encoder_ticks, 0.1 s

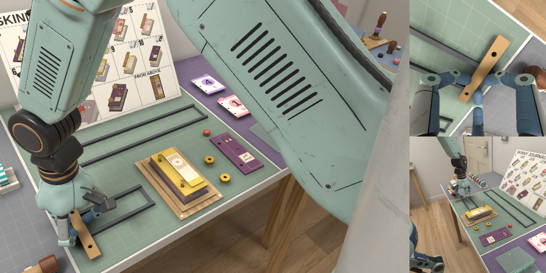R joints -25 38 109 -9 26 -57, 403 203 7, 0 -1 -100, 1 100 -1, 25, tips 0 -21 132, 17 11 131, -17 11 131. Torso joints 274. Base. Camera -40 278 582, 59 -50 -64, -59 -80 7
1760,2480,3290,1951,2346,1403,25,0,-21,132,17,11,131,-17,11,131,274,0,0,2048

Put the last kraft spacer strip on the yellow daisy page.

1761,2461,3295,1955,2359,1397,10,0,-18,130,16,8,130,-16,9,130,274,0,0,2048
